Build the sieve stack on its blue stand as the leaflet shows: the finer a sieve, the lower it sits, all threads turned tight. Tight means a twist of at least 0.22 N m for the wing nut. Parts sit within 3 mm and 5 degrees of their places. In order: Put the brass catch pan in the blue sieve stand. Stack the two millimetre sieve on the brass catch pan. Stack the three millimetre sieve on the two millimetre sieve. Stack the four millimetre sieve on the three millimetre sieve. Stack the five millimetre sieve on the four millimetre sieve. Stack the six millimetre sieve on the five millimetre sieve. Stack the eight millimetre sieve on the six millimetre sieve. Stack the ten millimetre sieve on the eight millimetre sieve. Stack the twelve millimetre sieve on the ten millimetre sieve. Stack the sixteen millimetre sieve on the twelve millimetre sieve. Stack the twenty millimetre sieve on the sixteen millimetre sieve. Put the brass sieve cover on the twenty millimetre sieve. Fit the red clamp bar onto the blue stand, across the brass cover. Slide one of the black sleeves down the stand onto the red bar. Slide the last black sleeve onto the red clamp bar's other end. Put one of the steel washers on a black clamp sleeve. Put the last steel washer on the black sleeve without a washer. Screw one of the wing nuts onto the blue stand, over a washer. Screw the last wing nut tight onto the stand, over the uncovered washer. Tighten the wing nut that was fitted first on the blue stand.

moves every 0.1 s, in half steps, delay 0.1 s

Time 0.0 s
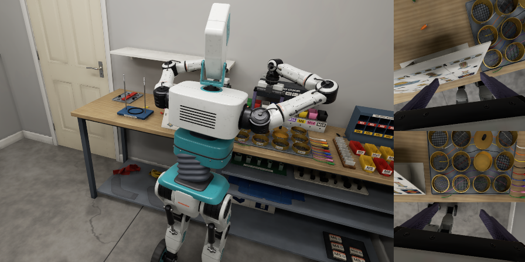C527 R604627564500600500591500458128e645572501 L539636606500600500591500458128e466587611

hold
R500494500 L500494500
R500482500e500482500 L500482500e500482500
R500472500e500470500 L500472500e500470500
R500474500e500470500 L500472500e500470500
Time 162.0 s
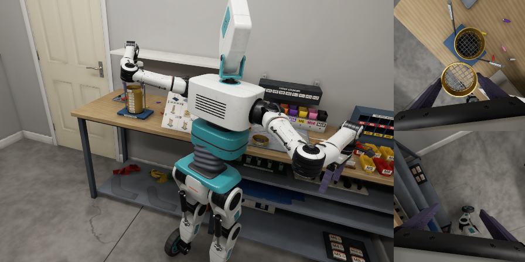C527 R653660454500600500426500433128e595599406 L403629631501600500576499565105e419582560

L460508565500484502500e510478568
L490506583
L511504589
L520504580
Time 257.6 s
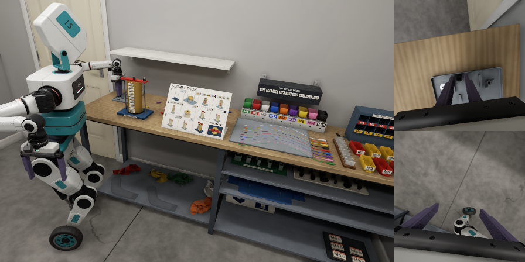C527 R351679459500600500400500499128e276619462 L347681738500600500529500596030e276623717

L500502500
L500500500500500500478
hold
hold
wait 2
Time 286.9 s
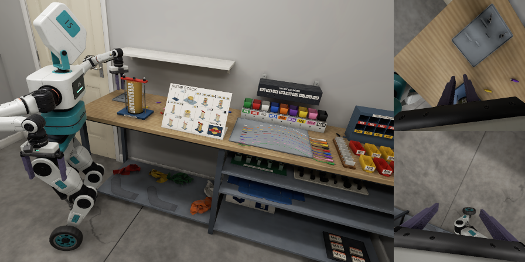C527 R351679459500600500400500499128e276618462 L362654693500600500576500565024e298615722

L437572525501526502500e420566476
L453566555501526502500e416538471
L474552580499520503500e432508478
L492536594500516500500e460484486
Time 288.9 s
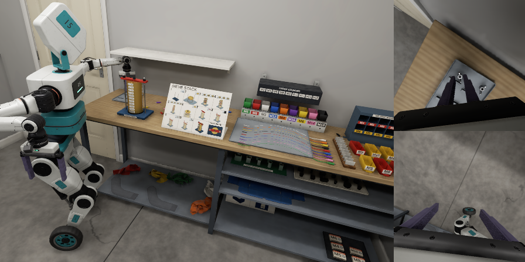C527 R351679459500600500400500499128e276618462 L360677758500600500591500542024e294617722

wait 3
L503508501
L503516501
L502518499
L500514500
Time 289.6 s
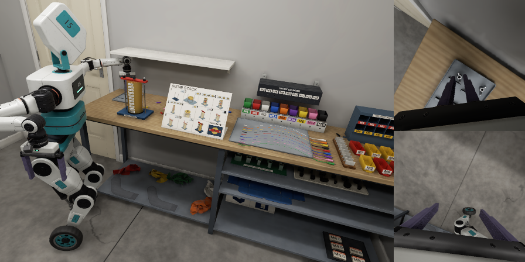C527 R351679459500600500400500499128e276618462 L360679758500600500591500542024e295617722

L500508500
hold
hold
L500500500500500500476
hold
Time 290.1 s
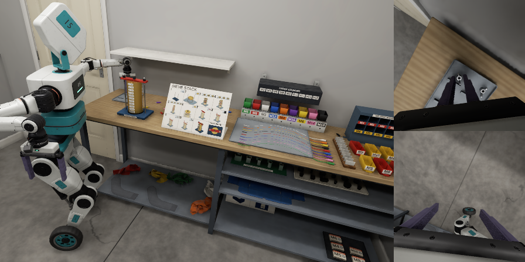C527 R351679459500600500400500499128e276618462 L360681758500600500591500542024e295617722

hold
hold
hold
hold
L500498500
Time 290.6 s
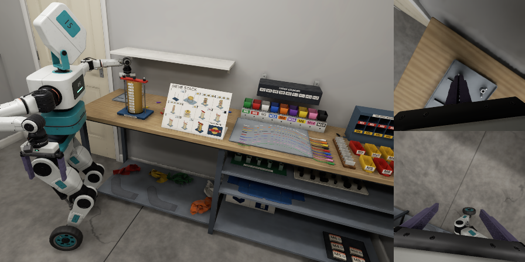C527 R351679459500600500400500499128e276618462 L360681758500600500591500542003e295617722

L500486500
L500476500
L500482500
hold
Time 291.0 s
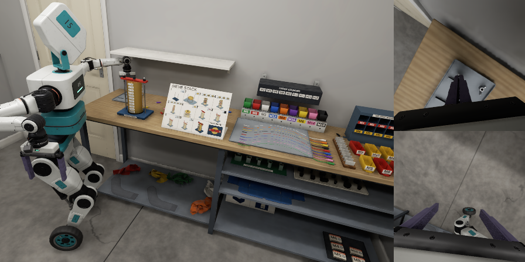C527 R351679459500600500400500499128e276618462 L360678758500600500591500542003e295617722

hold
L500500500
L499500496
L492498474500494500500
L483496449500486500500e466518492
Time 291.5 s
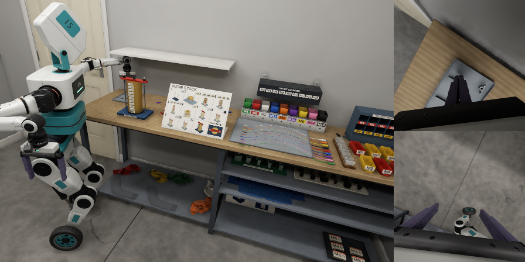C527 R351679459500600500400500499128e276618462 L360677757500600500591500542003e295617722

L475494423499480498500
L472494403497474499500
L471492394498470501500
L472490392497466502500e460518486
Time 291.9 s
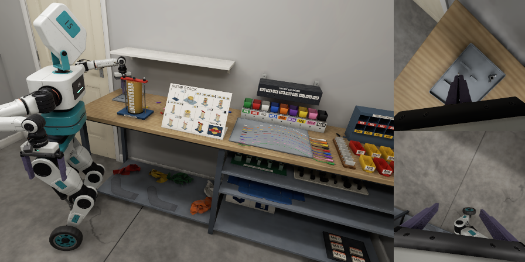C527 R351679459500600500400500499128e276619462 L355676739500600501582499557003e285621720

L475488390497464499500e472520487
L479486389497462499500e482514490
L485484387497458502500e496506498
L493480387497456502500
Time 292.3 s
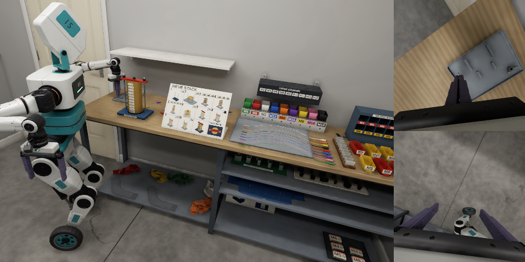C527 R351679459500600500400500499128e276618462 L350673713500600501560499580003e277625717

L505474391497450499500
L521466397497444499500
L539452414498438501500
L551440435498434501500
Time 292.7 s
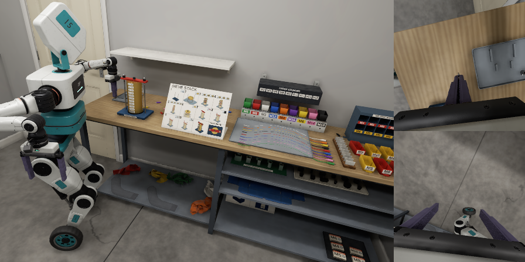C527 R351679459500600500400500499128e276618462 L352667693500600501529499596003e283622719

L553428457497434499500
L550420474497434499500
L546416489500434500500
L543414500500434500500
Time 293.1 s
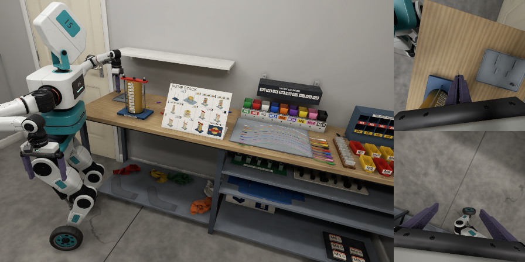C527 R351679459500600500400500499128e276618462 L363651685500600500480500598003e303612723

L536422507500442500500e545456492
L529432512500452500500e522446490
L526432514502456499500e513438487
L535422513502450499500e517426479
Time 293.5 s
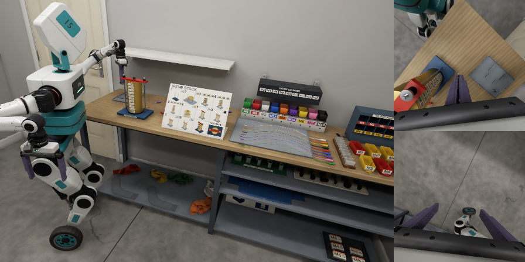C527 R351679459500600500400500499128e276618462 L371634687500600499442500582003e313602721

L546412508502440499500e525414469
L559414495502434499500e540412459
L567426478502434499500e553420453
L569446464500436500500e556434451
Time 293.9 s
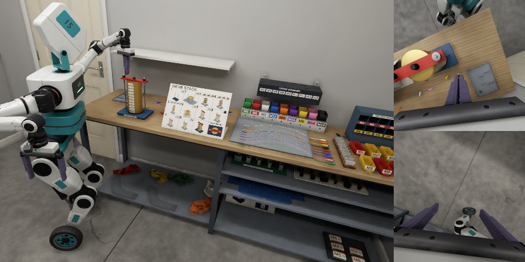C527 R351679459500600500400500499128e276618462 L382616687500600500412500547003e319584715

L567464456500436500500e553446450
L564476448501436497500e551456450
L563484444501434497500e548460446
L565492438500432500500
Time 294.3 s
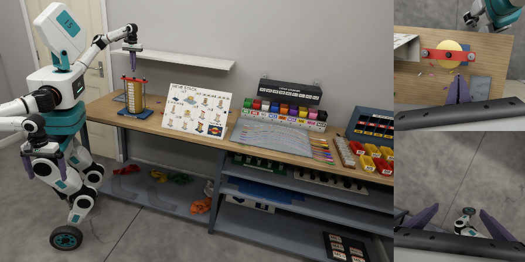C527 R351679459500600500400500499128e276618462 L396608677500600500400500501003e331571703

L566496433500432500500
L568502429499436498500
L567504427501442497500
L556508436501452497500
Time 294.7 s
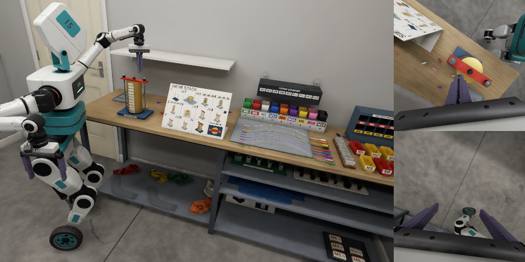C527 R351679459500600500400500499128e276618462 L412608660500600500414500448003e346564685

L543508450499462498500
L525504472499478498500
hold
hold
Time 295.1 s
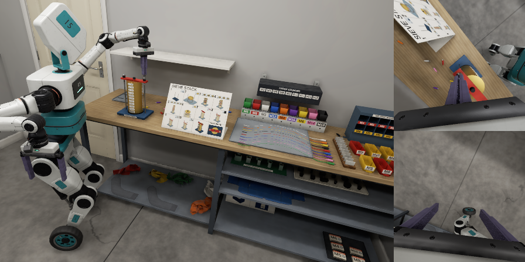C527 R351679459500600500400500499128e276618462 L419609653500600500425500434003e351563679

hold
L500500500
hold
L500502500500496500500
L500506500500486500500
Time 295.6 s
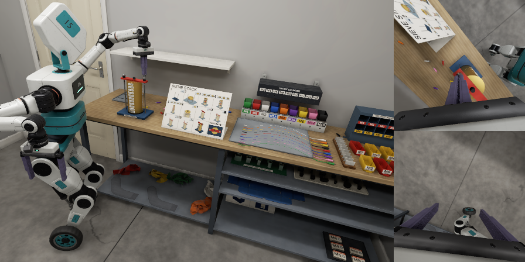C527 R351679459500600500400500499128e276618462 L418609653500600500426500433003e351563679

L499508503500480500500
L499508503500482500500
L500506500500508500500
L502504499500558500500
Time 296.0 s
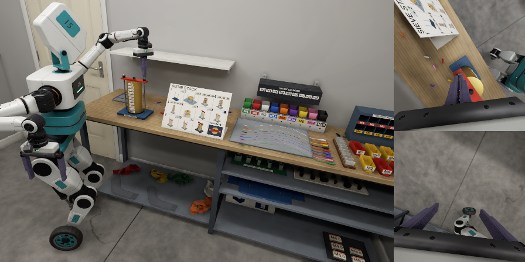C527 R351679459500600500400500499128e276618462 L418610653500600500430500428003e351563679

L502502499500596500500
L502502499500610500500
L502502499500612500500e509512506
L502502499500612500500
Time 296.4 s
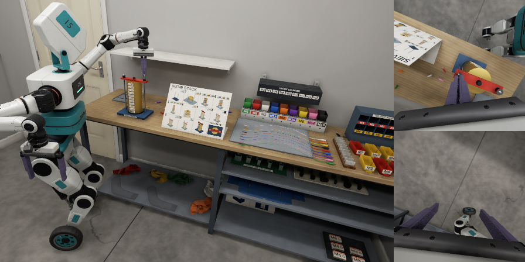C527 R351679459500600500400500499128e276618462 L418610653500600500400500497003e353567681

L502502499500612500500
L502502499500610500500
L502502499500610500500
L502502499500612500500e502502503
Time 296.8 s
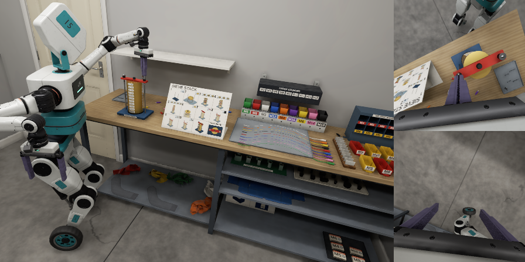C527 R351679459500600500400500499128e276618462 L418610653500600500430500572003e355570683

L502502499500612500500e498496501
L502502499500610500500
L502502499498610501500e500502500
L502502499498612501500
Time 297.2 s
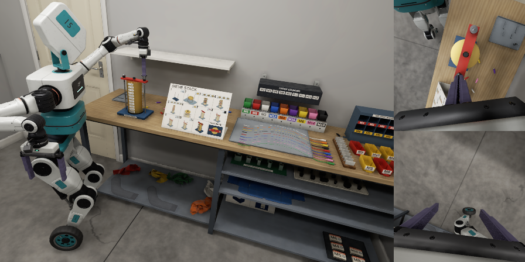C527 R351679459500600500400500499128e276618462 L418610653500600500506500600003e355570683

L502502499500612500500e499498498
L502502499500610500500e496496498
L502502499500610500500
L502502499498612501500e502500499
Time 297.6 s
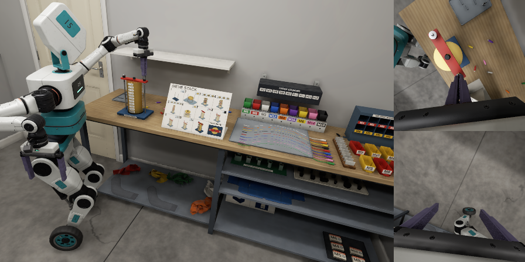C527 R351679459500600500400500499128e276618462 L418611653500600500578499563003e355570683

L502502499498612501500
L502502499500610500500e499498498
L502500499500610500500e499496498
L502500499500612500500
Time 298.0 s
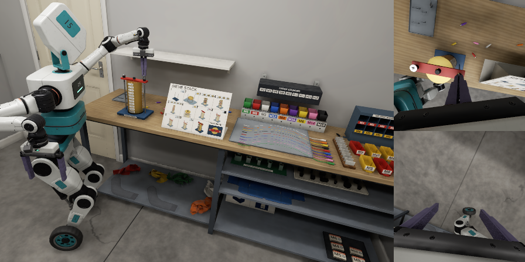C527 R351679459500600500400500499128e276618462 L418611653500600500600500495003e355570683

L502500499500612500500e500500500
L502500499500610500500
L502500499500610500500e500502500
L502500499498612501500e496496498
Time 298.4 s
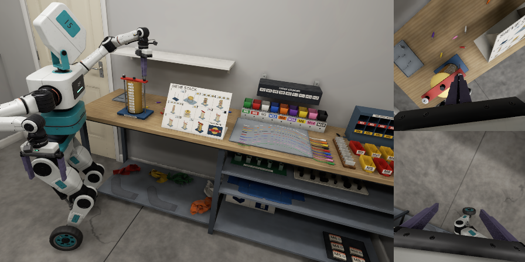C527 R351679459500600500400500499128e276618462 L418611653500600500564500423003e355570683

L502500499500612500500
L502500499500612500500
L502498499498596501500
L502496499498568501500
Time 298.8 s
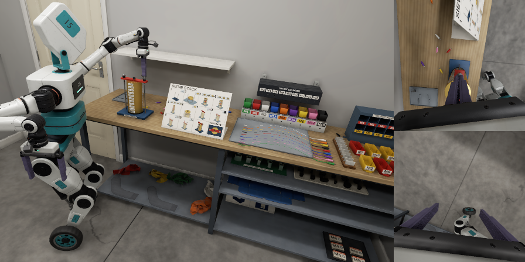C527 R351679459500600500400500499128e276618462 L418611653500600500479500402003e356572684

L502494499500540500500
hold
hold
L502494499499500498500
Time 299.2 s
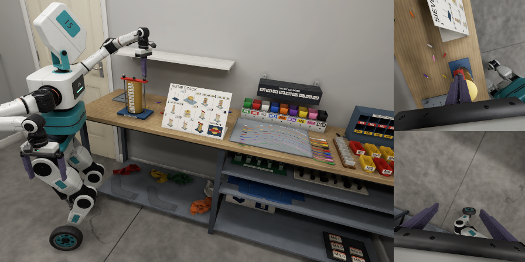C527 R351679459500600500400500499128e276618462 L418611653499600500462500407003e357573684

hold
hold
L502494499500498500540
L502494499499498498540
L502494499501500497540
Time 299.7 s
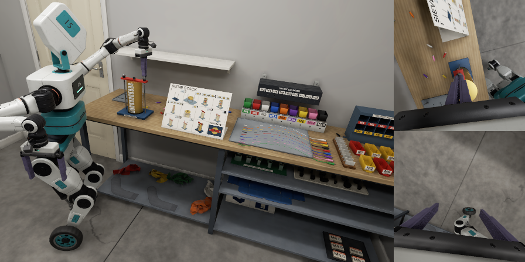C527 R351679459500600500400500499128e276618462 L418611653499600500462500408003e357573684

L502494499501500497540
L500496500500498500535
hold
hold
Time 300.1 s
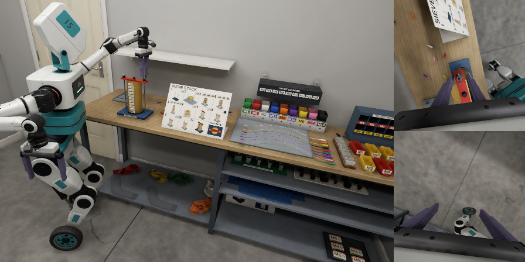C527 R351679459500600500400500499128e276618462 L419610653500600500462500408043e357573684

hold
L500500500500480500500
L500500500500436500500e492488496
L500498500500402500500
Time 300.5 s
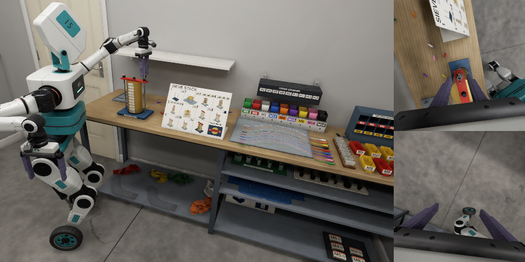C527 R351679459500600500400500499128e276618462 L418610653500600500474500403046e356572683

L500498500500390500500
L500500500500390500500
L500500500500390500500e488482493
L500500500500390500500
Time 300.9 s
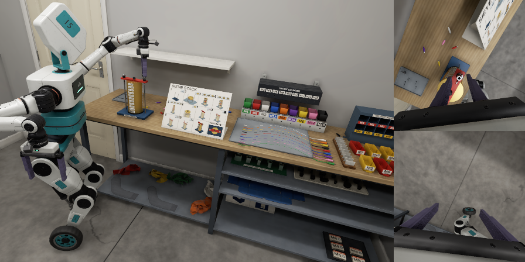C527 R351679459500600500400500499128e276618462 L419610653500600500543500410046e355570683

L500498500500390500500
L500500500500390500500
L500500500500388500500e489482491
L500500500500388500500
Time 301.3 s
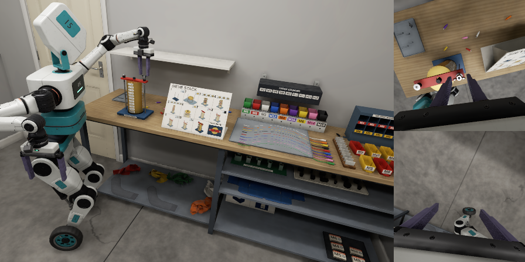C527 R351679459500600500400500499128e276618462 L419610653500600500598500481046e352565680

L500500500500390500500
L500500500500390500500
L500500500500390500500e488480486
L500498500502390499500
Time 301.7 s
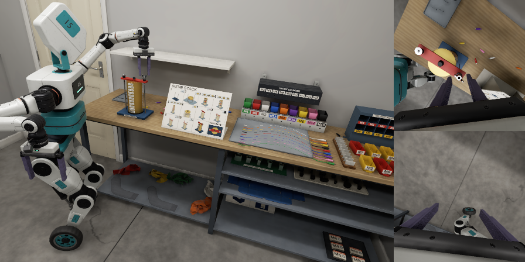C527 R351679459500600500400500499128e276618462 L418610653500600500586500552046e351563679

L500500500502390499500
L500500500500390500500e496494493
L500500500500390500500
L500500500500388500500e499500498
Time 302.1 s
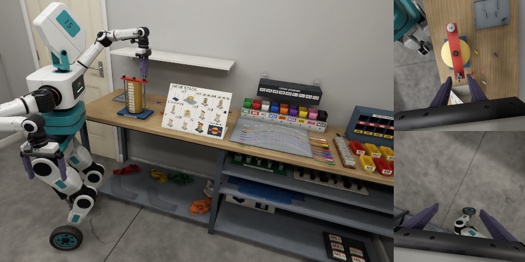C527 R351679459500600500400500499128e276618462 L418610653500600500520500598046e349560676

L499500498500388500500e499502503
L500500500500390500500e501502504
L501500502500390500500
L500500500500390500500e499500498
